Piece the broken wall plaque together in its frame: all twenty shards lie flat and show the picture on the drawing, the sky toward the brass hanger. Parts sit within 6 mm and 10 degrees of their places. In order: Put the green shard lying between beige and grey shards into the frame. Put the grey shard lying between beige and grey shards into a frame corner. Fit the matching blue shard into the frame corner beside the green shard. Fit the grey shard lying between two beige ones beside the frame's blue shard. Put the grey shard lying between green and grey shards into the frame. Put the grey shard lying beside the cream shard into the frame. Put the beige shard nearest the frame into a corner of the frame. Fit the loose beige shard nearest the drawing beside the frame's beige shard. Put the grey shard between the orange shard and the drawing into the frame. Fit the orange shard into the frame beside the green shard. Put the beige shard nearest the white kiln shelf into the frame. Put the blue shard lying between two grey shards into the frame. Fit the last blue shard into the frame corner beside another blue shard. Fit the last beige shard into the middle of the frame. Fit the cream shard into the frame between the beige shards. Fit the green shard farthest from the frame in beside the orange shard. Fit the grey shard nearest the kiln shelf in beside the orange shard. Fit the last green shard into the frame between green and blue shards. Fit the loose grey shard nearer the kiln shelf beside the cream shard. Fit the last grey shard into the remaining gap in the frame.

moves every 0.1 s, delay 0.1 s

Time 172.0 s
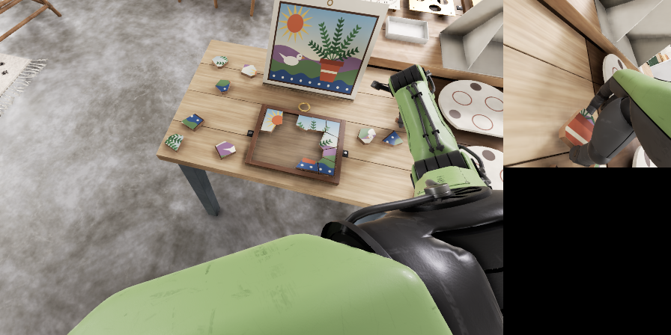C563 R624658372526594476574496567033t515513624i515578625m507544565r490541557e590603293 E483564

R454498466496490498500
R450500461496490499500m500501499r500501499
R449501457496490501500
R450502455497491503500
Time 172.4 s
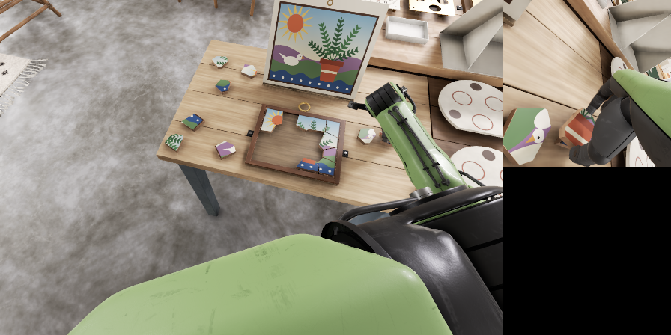C563 R607657359532592476565497576034t515513624i515578625m507545563r490542556e594607281 E483564

R451502455498491504500
R453500454498492506500
R455498456498493506500
R461497461498494507500
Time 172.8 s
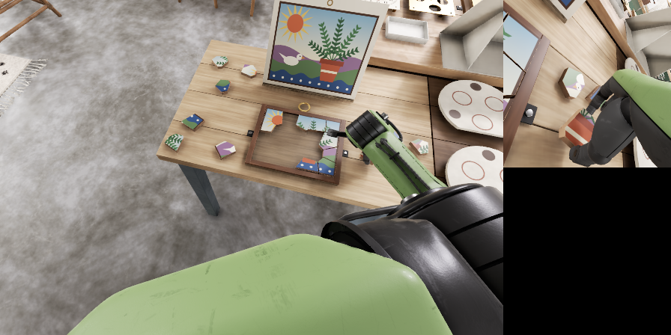C563 R588657340529593478555503584034t515513624i515578625m507545563r490543556e597609266 E483564

R468496468499495506500
R477497477499497505500
R484498485500499504500
R491499492
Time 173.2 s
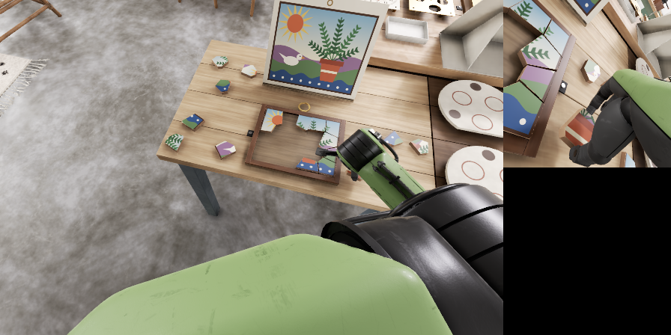C563 R576655327523595479549507587034t515513624i515578625m507545563r490543556e597610255 E483564

hold
R499501500499500500500
hold
hold
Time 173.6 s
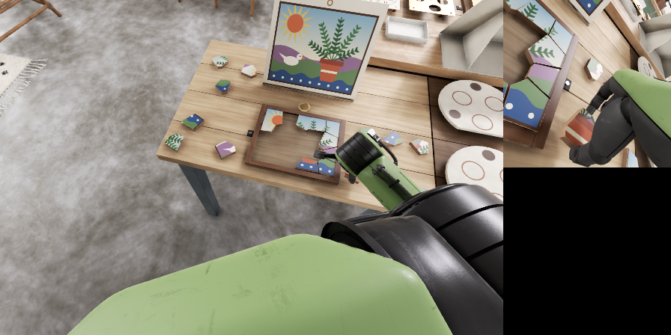C563 R575655326523595479549508587034t515513624i515578625m507545563r490543556e596610255 E483564

R499499500
hold
B501500505
B505500519
B509500537
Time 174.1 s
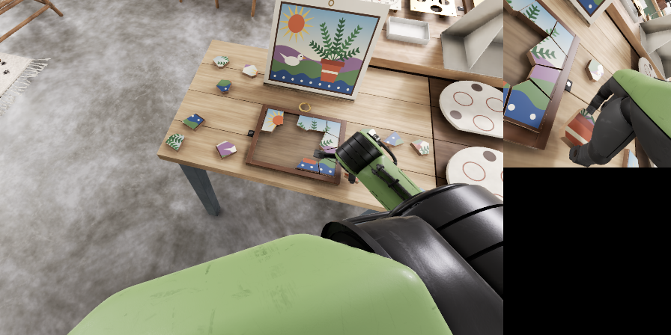C563 R575655327523595479549508587034t515513624i515578625m507545563r490543556e596610255 E483564

B513501550
B514501555
R499500501500499500500 B513500551
B510500539
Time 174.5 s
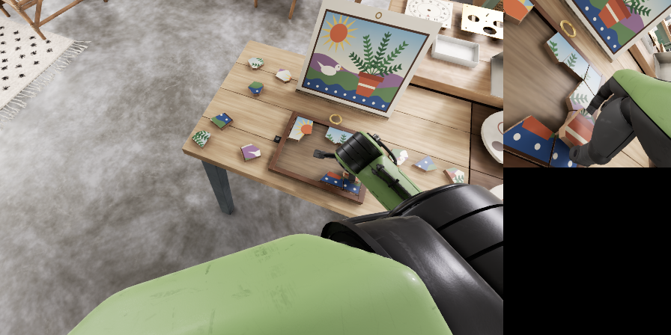C564 R575655326523595478549508587034t515513624i515578625m507545563r490543556e597610252 E483564

B506500524
hold
hold
hold
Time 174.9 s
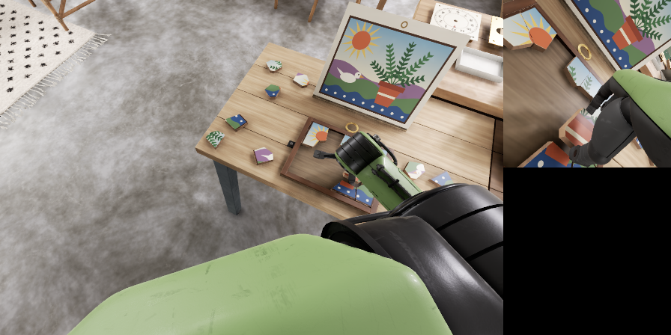C563 R575655326523595479548508587034t515513624i515578625m507545563r490543556e596610255 E483564

R500499499
R500500500500501500500
R500500500
hold
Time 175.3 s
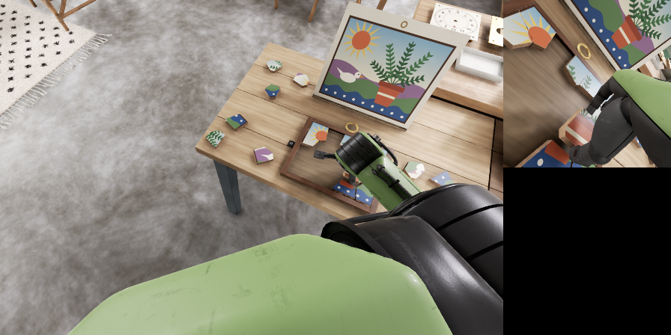C563 R575655326523595479549508587034t515513624i515578625m507545563r490543556e596610255 E483564

hold
R499503502501499501500
R499506504
R500506503
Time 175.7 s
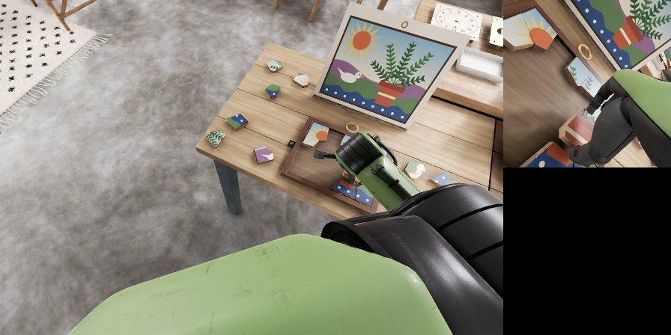C563 R575656327522595479548508587034t515513624i515578625m507545563r490543556e596610255 E483564

R500504501500500501500
R499503500
R499503500
R500503500t500512499r500501500
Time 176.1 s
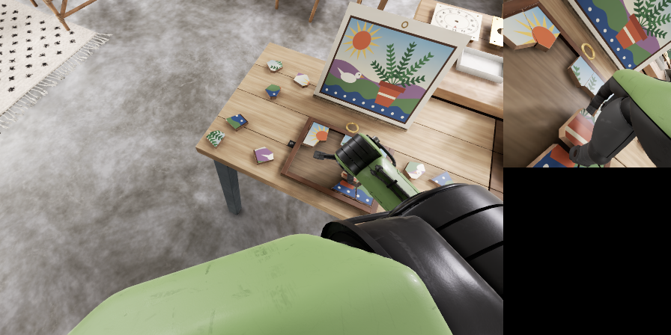C563 R574658328521596479548508587034t515513624i515578625m507545563r490543556e595611254 E483564

R501504500
hold
R500501498500500500500
R500500498
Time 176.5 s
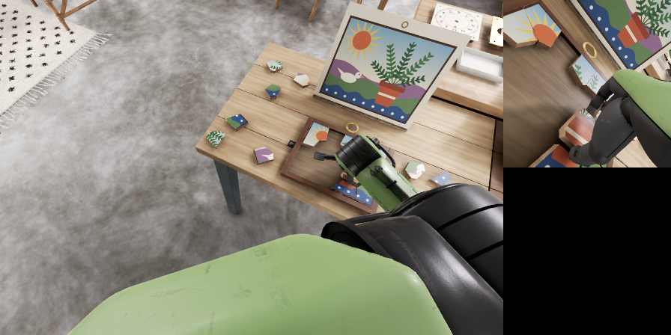C563 R575659328521596479548509587034t515513624i515578625m507545563r490543556e595611254 E483564

R501499498
hold
hold
hold
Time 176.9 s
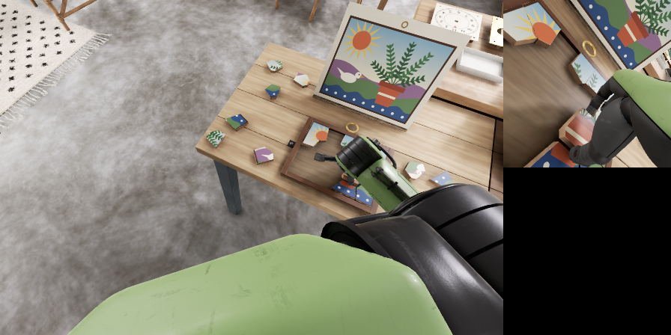C563 R575659327521596479548508587034t515513624i515578625m507545563r490543556e596610254 E483564

R500500499
R501501498
hold
R501500499501500500500
hold
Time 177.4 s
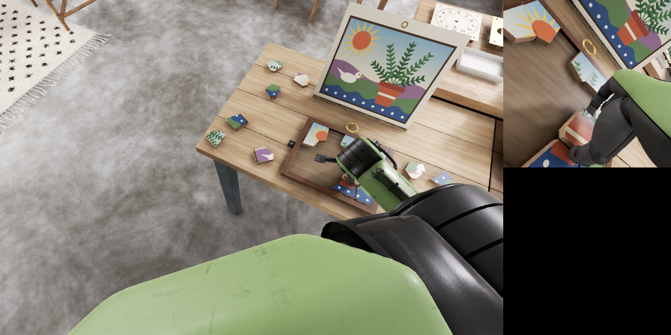C563 R575659326521596479548508587034t515513624i515578625m507545563r490543556e596610253 E483564

R500500500t500510499i501491499
Rt500503500i500497500
Rt500499500i500501500
Rt500498500i500502500
Rt500497500i500503500
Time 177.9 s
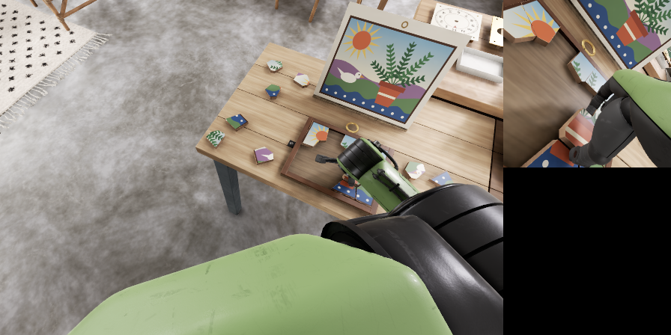C563 R576659326521596480548508587037t515511624i515580626m507545563r490543556e597610253 E483564

Rt500497500i500503500
Rt500498500i500503500m500499504r500498504
Rm500499506r500497506
Rt500501500m500500506r500497507
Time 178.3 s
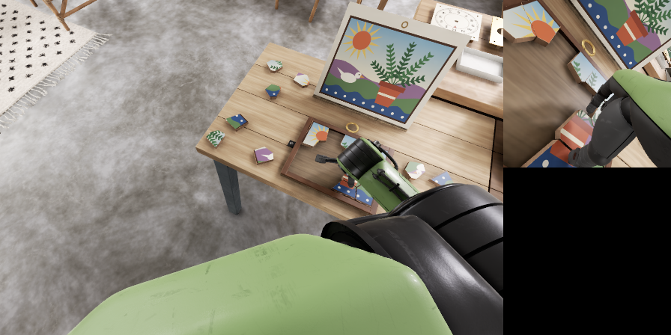C563 R576659326521596480548508587040t515509624i515583626m507544565r490542558e597610253 E483564

Rm500500506r500499506
Rm500500505r500500504
Rm500499504
Rr500500501
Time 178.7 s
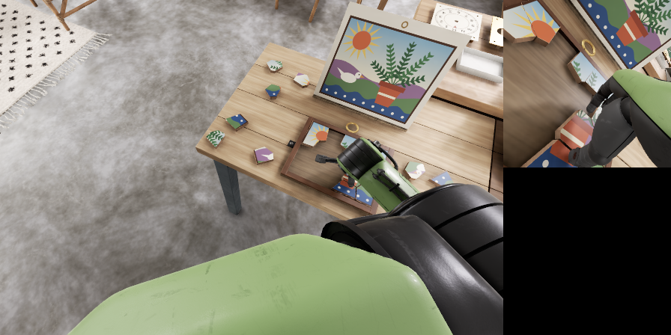C563 R576659326521596480548508587039t515510624i515584625m507544572r490540565e597610253 E483564

Rr500500501
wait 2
R501496501501499499500
R503492504502496498500
R507492511505491497500
R512494517507485497500t500497500i500503500
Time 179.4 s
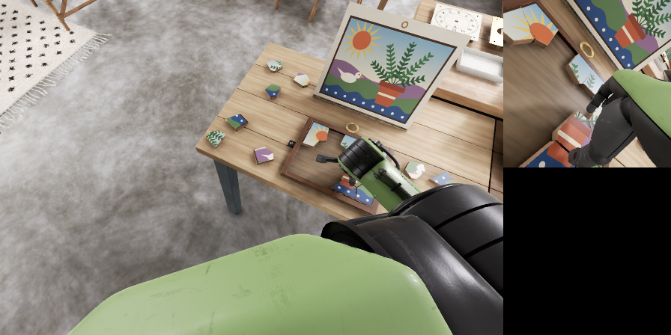C563 R576658327522596482546506589039t515510624i515584625m507543574r490540566e598608253 E483564

R515496523508479496500
R517496526508475495500
R518497527506472495500
R518498527505471495500
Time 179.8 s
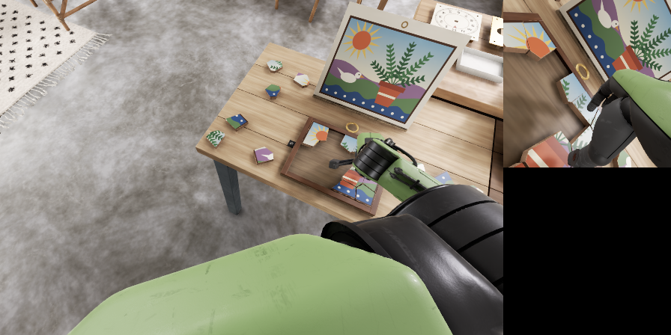C563 R583655338531595502515493599043t515507624i515586625m507543574r490540566e612591257 E483564

R518499525503471496500
R517500523501471496500
R517501520499473497500
R517501517497474499500
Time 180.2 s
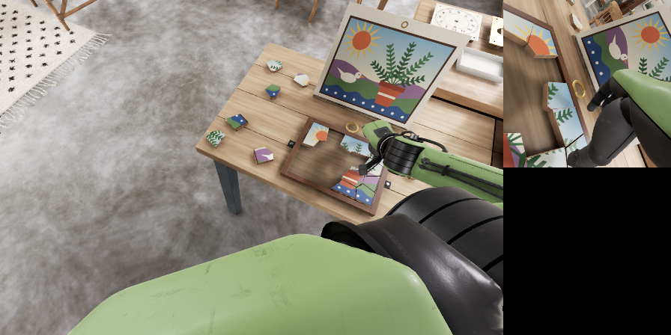C563 R590655348534593517477491597043t515507624i515587625m507543574r490540566e619575265 E483564

R517501513495475500500
R518502509495477501500
R519502505494480503500
R520500500493481505500
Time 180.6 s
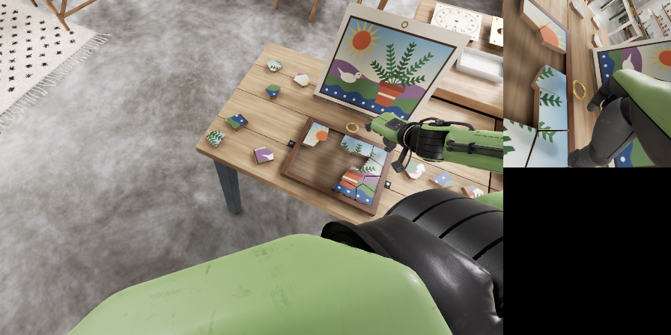C563 R598656353527593523445496583043t515507624i515587625m507543574r490540566e621560276 E483564

R520500493491484506500
R520500488491487507500
R518500485492491507500
R516499484493494507500
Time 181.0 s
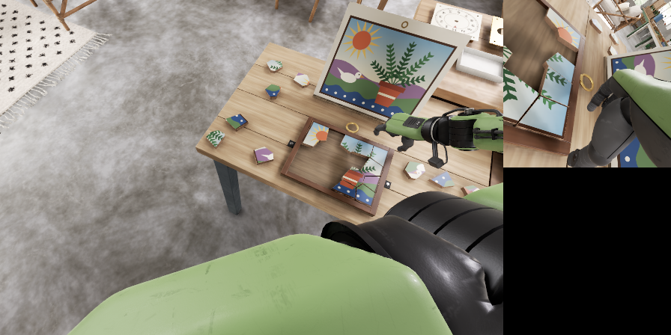C563 R607656350513598516426499567043t515507624i515587625m507543574r490540566e620553283 E483564

R512499485494496506500
R508499488496498505500
R504500493
hold
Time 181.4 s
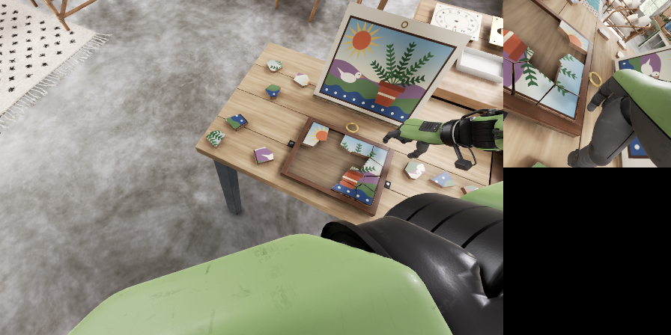C563 R611656345504599509422497563043t515507624i515587625m507543574r490540566e620553282 E483564

hold
hold
B496500495
R500499500499500500500 B486500482
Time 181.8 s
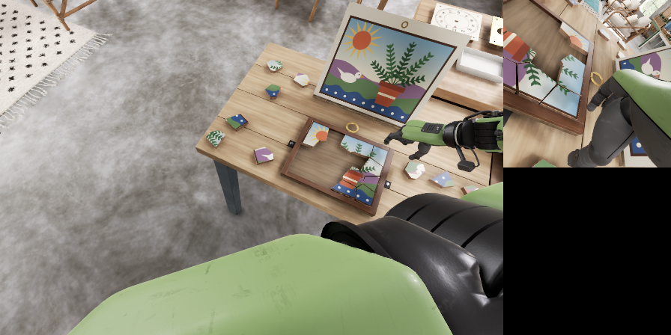C563 R611656344504599509422498563043t515507624i515587625m507543574r490540566e620553283 E483564

B471501464
R502499496 B459502448
R503499494 B451503439
B449503437
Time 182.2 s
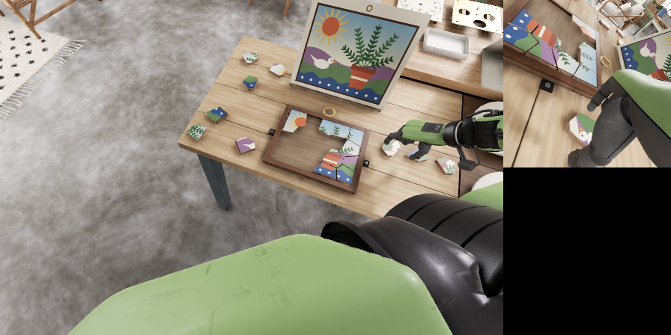C564 R611657344505600508422498563043t515507624i515587625m507543574r490540566e618553288 E483564

B453502443
B464502456
B477501472
hold
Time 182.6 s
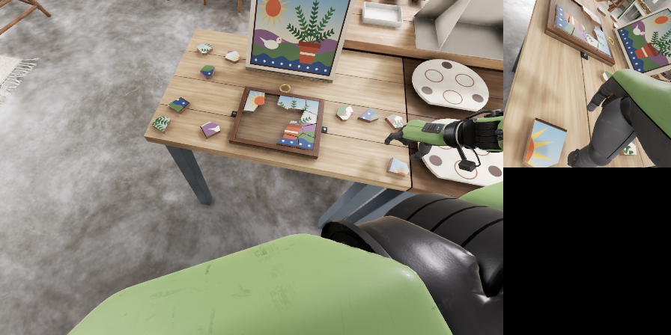C563 R611656345504600509422498563043t515507624i515587625m507543574r490540566e619553287 E483564

R497501505
hold
hold
hold
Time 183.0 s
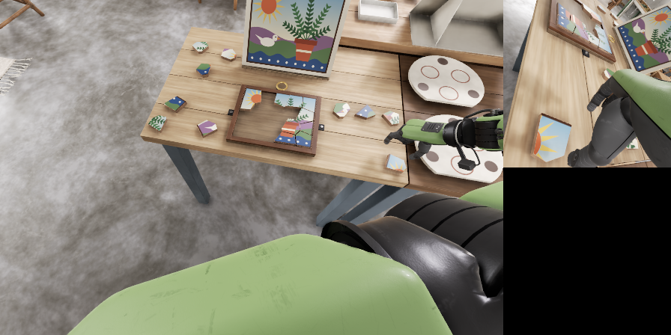C564 R611656344504600508422498563043t515507624i515587625m507543574r490540566e620553282 E483564

R500502493500500501500 B500500500
R499506489499499501500
R499511482498499502500
R500512478498499502500
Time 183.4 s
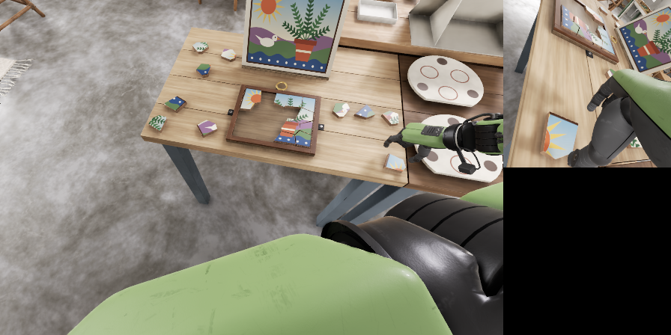C563 R611658342503600508422498562043t515507624i515587625m507543574r490540566e620553282 E483564

R500511482500500501500
R500508491501501498500
R499506498501501497500
R498505500502501497500t500504500i500496500
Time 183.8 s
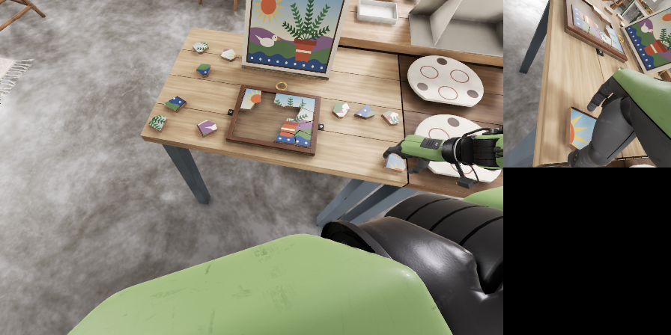C563 R611662336503600507422498563043t515507624i515587625m507543574r490540566e621556278 E483564

R499504500502501498500t500505500
R500503499501502499500i500496500
R500502499501501499500t500504500i500495500
Rt500503500
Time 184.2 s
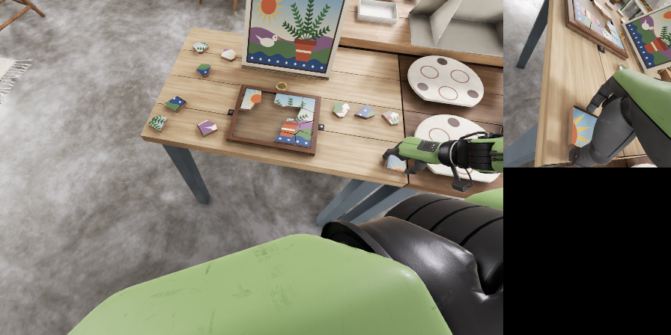C563 R611664336506599509423499564037t515511624i515583625m507543574r490540566e622557277 E483564

Rt500503500i500499500
Rt500501500i500497500
Rt501506499i501493499m500500499r500500498
Rt501510499i501488499m500500497r500500497
Rt501511499
Rt500513499i501488499m500500497r500500497
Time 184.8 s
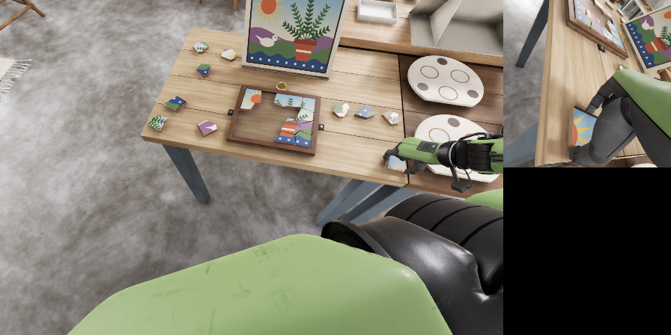C563 R611664335506599510423499564034t515513624i515580625m507543571r490540563e622558276 E483564

Rm500500497r500500497
R500497500499499501500m500500497
R500494501498498503500m500500497r500500497
R500492501497498504500
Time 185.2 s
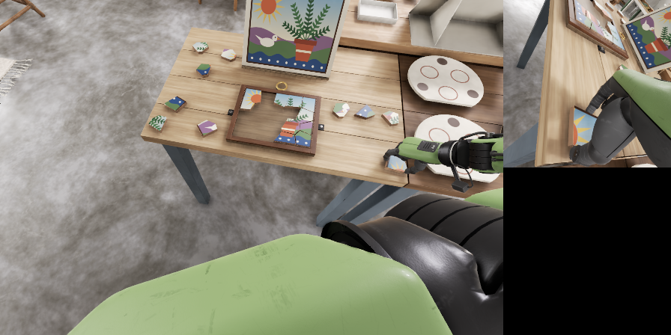C563 R611663336505599509423498563033t515513624i515580625m507543568r490540561e622557276 E483564

R500492502497498504500m500500497r500501497
R498492508499500502500
R495492516502502499500
R491492527505506496500m500501498r500501498
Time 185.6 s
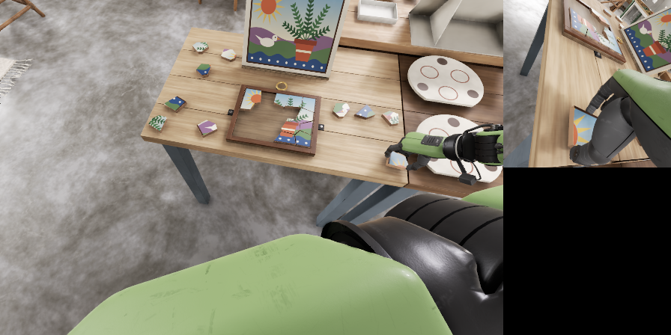C563 R610660339502600507422497563033t515513624i515580625m507543565r490541557e621555280 E483564

R488492533507511494500
R486493534508517494500
R486494530509521495500
R488496522509524497500
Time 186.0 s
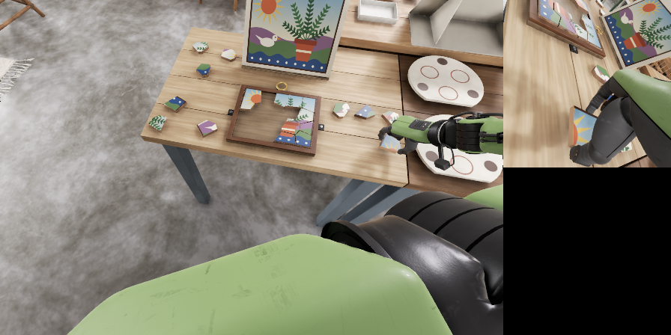C563 R606657351511598515434496575034t515513624i515580625m507544563r490542556e621555281 E483564

R490497515509526499500
R491499508507528501500
R492500503506529502500
R493501498506530502500
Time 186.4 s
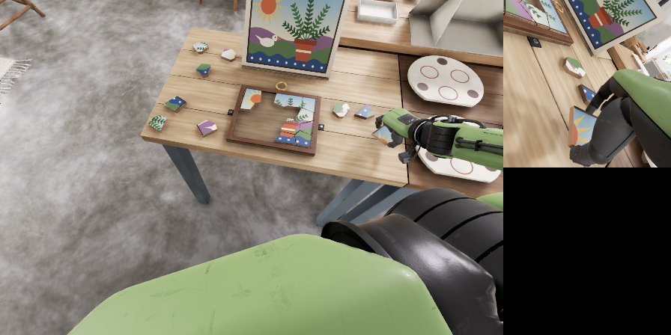C563 R602656357519596520467487594034t515513624i515580625m507544563r490542556e621562275 E483564

R494501495505531503500
R494501492504532503500
R494501491503532504500
R493501490502532504500
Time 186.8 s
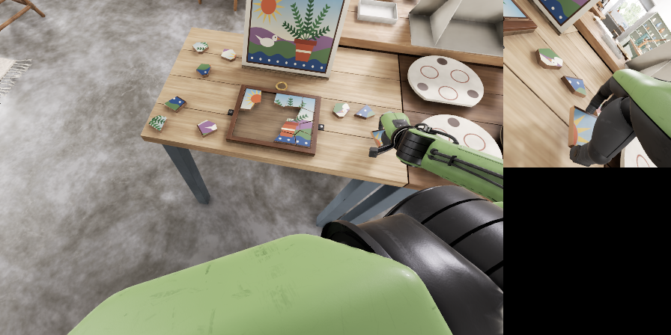C563 R600656354522596516512481597034t515513624i515580625m507544563r490542556e619577266 E483564

R492500490500532504500
R492499490499532504500
R492497490498531504500
R494496492498526503500
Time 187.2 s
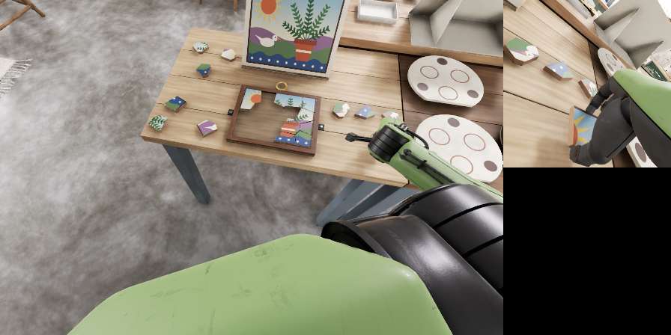C563 R596656350521598506556483581034t515513624i515580625m507544563r490542556e610595262 E483564

R495495494498520502500
R497496495498515502500
R497496496498511501500
R499498498499506500500
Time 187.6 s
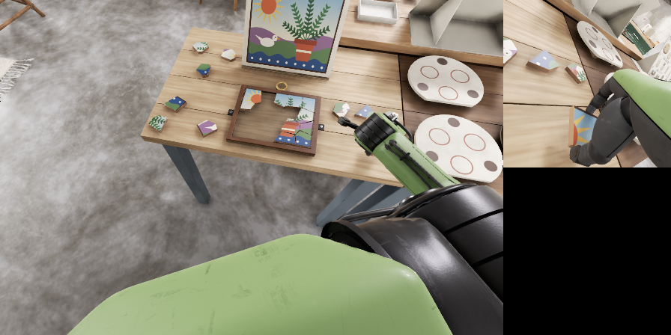C563 R594655347517598498577488563034t515513624i515580625m507544563r490542556e602604265 E483564

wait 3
R500499500
hold
R500499500
hold
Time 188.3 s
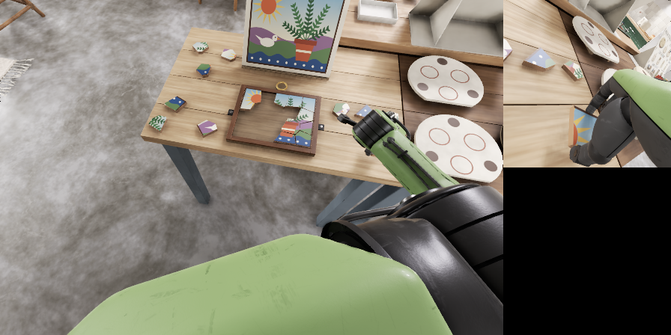C563 R594654347517598497579488561034t515513624i515580625m507544563r490542556e600605266 E483564

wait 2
B502500504
B506500514
B513500530
R498500502 B520501546
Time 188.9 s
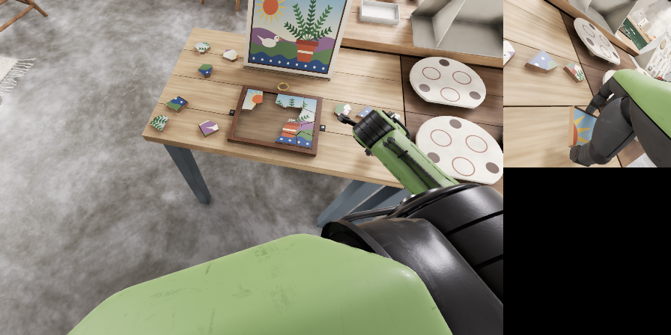C563 R594654347517598497579488561034t515513624i515580625m507544563r490542556e600605267 E483564

B526501558
B529502566
Rt502512499m500501499r500501500 B532502572
R499499500500500500500 B533502574
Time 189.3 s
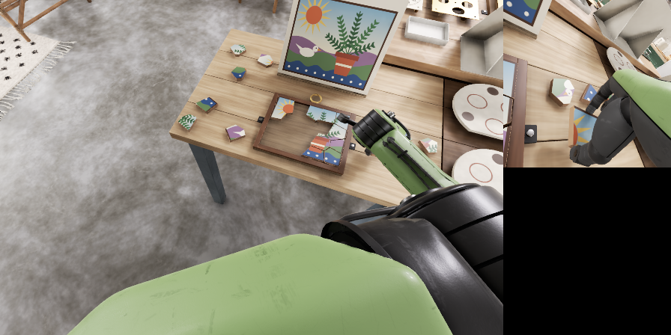C563 R594654347517598497579488561034t515513624i515580625m507544563r490542556e600605266 E483564

B532502572
B529502567
B525502556
B519501543
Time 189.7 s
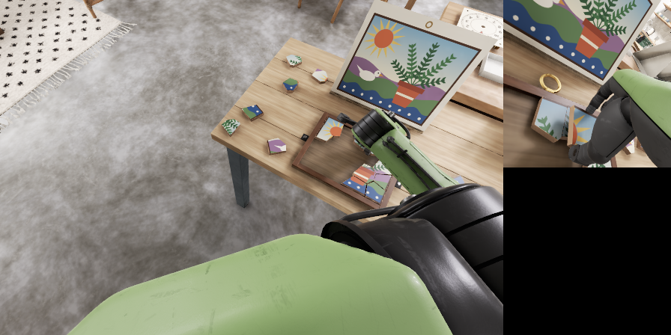C564 R594654347517598497579488561034t516513624i515580625m507545562r490543556e600605266 E483564

B513501528
R501499498 B506500513
R502500497t499512499
R501500498
